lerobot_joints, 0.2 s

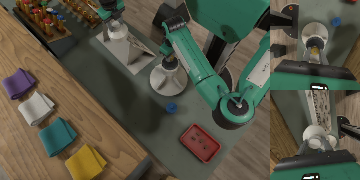R joints 113 67 -99 125 -75 95 -28, 446 -312 362, -1 1 -100, -100 8 1, 51. L joints 90 10 -90 122 -90 90 24, 349 -49 260, 0 1 -100, 100 3 0, 29. Torso joints 650. Camera 757 266 1076, -19 -35 -92, -72 68 -11
{"right_j1.pos": 112.8, "right_j2.pos": 67.4, "right_j3.pos": -98.7, "right_j4.pos": 124.9, "right_j5.pos": -75.3, "right_j6.pos": 95.1, "right_j7.pos": -28.0, "right_grip.pos": 47, "left_j1.pos": 90.2, "left_j2.pos": 10.2, "left_j3.pos": -90.2, "left_j4.pos": 122.5, "left_j5.pos": -90.0, "left_j6.pos": 90.1, "left_j7.pos": 24.2, "left_grip.pos": 26, "t1.pos": 650.3}

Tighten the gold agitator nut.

{"right_j1.pos": 112.8, "right_j2.pos": 67.3, "right_j3.pos": -98.7, "right_j4.pos": 124.8, "right_j5.pos": -75.2, "right_j6.pos": 95.1, "right_j7.pos": -28.0, "right_grip.pos": 38, "left_j1.pos": 89.7, "left_j2.pos": 10.5, "left_j3.pos": -90.0, "left_j4.pos": 122.3, "left_j5.pos": -89.9, "left_j6.pos": 90.0, "left_j7.pos": -6.7, "left_grip.pos": 0, "t1.pos": 650.3}
